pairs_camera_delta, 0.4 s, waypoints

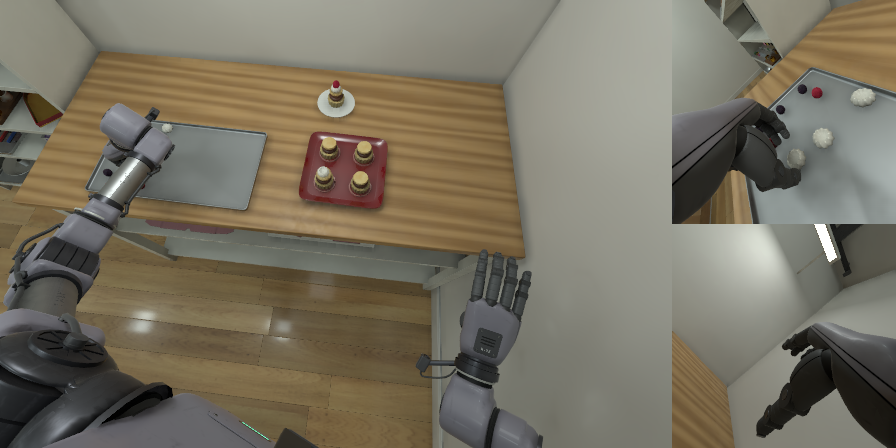R 272 104 519, 44 -57 69, -7 -79 -61, 96, tips 15 -12 123, 26 105 124, 5 106 125, -16 106 122, -40 102 103. L -552 -184 804, 0 36 93, 95 28 -11, 46, tips 15 -17 125, 23 -78 125, 5 -77 125, -11 -40 66, -27 -38 59. Base. Camera 1524, 0 -36 -93

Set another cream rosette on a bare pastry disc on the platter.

R: position x=+0 y=+0 z=+0 rotation rx=-0.1 ry=+0.0 rz=+0.1 index index_x=+0 index_y=+0 index_z=+0 middle middle_x=+0 middle_y=+0 middle_z=+0 ring ring_x=+0 ring_y=+0 ring_z=+0 | L: position x=+0 y=+8 z=+21 rotation rx=+0.0 ry=-0.1 rz=+0.0 grip=-15 thumb thumb_x=+0 thumb_y=-8 thumb_z=+0 index index_x=+0 index_y=+7 index_z=+0 middle middle_x=+0 middle_y=+8 middle_z=+0 ring ring_x=+0 ring_y=-1 ring_z=+0 little little_x=+0 little_y=+0 little_z=+0 | base forward=+0 left=+0 turn_left=+0.0
